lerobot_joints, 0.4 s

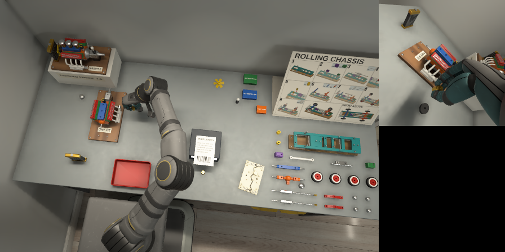R joints 42 59 63 80 -14 62 -80, 527 78 107, -1 2 -100, 1 100 2, 9, tips 13 28 104, 18 50 105, 3 50 105. Torso joints 522. Base. Camera 136 -186 1153, 31 3 -95, 11 -99 0
{"j1.pos": 42.0, "j2.pos": 59.4, "j3.pos": 63.3, "j4.pos": 79.6, "j5.pos": -14.0, "j6.pos": 61.8, "j7.pos": -80.3, "grip.pos": 12, "thumb_x.pos": 12.8, "thumb_y.pos": 28.1, "thumb_z.pos": 104.1, "index_x.pos": 17.8, "index_y.pos": 50.0, "index_z.pos": 105.1, "middle_x.pos": 3.3, "middle_y.pos": 50.4, "middle_z.pos": 105.3, "t1.pos": 521.7, "forward.pos": 0.0, "left.pos": 0.0, "turn_left.pos": 0.0}

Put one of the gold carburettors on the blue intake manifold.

{"j1.pos": 23.6, "j2.pos": 63.0, "j3.pos": 63.4, "j4.pos": 66.6, "j5.pos": -15.3, "j6.pos": 69.0, "j7.pos": -80.5, "grip.pos": 0, "thumb_x.pos": 12.9, "thumb_y.pos": 34.1, "thumb_z.pos": 102.3, "index_x.pos": 17.1, "index_y.pos": 45.7, "index_z.pos": 103.9, "middle_x.pos": 3.6, "middle_y.pos": 48.4, "middle_z.pos": 104.1, "t1.pos": 521.7, "forward.pos": 0.0, "left.pos": -0.1, "turn_left.pos": 0.0}
